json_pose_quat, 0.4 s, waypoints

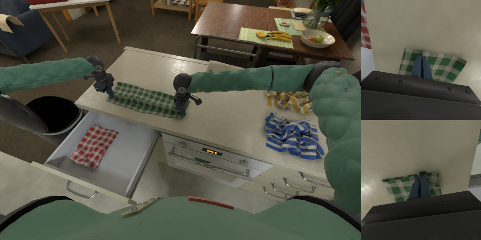R 637 -14 934, 3 -1 -100, -96 29 -4, 3. L 772 422 931, 4 -1 -100, 95 -30 4, 3. Base. Head 0 55. Camera 131 2 1580, 57 0 -82, 0 -100 0
{"right": {"position": [0.637, -0.014, 0.934], "rotation": [0.010, -0.595, 0.803, -0.015], "gripper": 0.003}, "left": {"position": [0.772, 0.422, 0.931], "rotation": [0.016, 0.805, 0.593, 0.010], "gripper": 0.003}, "base": [0.000, 0.000, 0.000], "head": [-0.002, 0.959]}

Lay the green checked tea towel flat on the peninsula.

{"right": {"position": [0.637, -0.014, 0.933], "rotation": [0.010, -0.595, 0.803, -0.016], "gripper": 0.000}, "left": {"position": [0.772, 0.423, 0.929]}, "base": [0.000, 0.000, -0.001]}
